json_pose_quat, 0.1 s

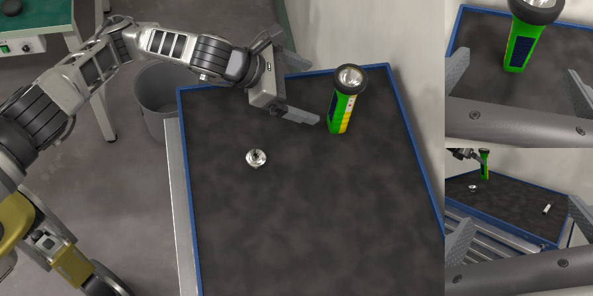R 362 -96 1194, 33 94 -9, 89 -28 36, 110. L 357 589 1084, 64 53 -55, 63 -77 0, 110. Camera 606 36 1941, -31 37 -88, 79 61 -2
{"right": {"position": [0.362, -0.096, 1.194], "rotation": [0.282, -0.512, -0.530, -0.614], "gripper": 0.110}, "left": {"position": [0.357, 0.589, 1.084], "rotation": [0.161, -0.829, -0.296, -0.446], "gripper": 0.110}}

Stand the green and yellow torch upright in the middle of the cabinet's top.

{"right": {"position": [0.362, -0.095, 1.194]}, "left": {"position": [0.358, 0.590, 1.082], "rotation": [0.159, -0.831, -0.292, -0.447], "gripper": 0.098}}
